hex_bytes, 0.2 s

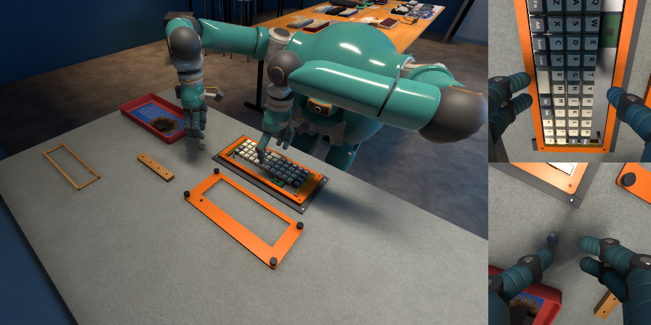R -124 406 555, 2 100 -2, -19 -1 -98, 24, tips 0 -24 145, 12 17 146, -12 17 146. L 87 429 493, 0 100 3, -68 3 -73, 73, tips 0 45 146, 12 -45 146, -12 -45 146. Base. Camera 501, 1 69 72, 100 -1 0

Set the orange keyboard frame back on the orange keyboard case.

81D8AF81B7CB895A79E6780082780180080E8028008078089008DB7E47E07509C08FB800800800800837800800840800800800800
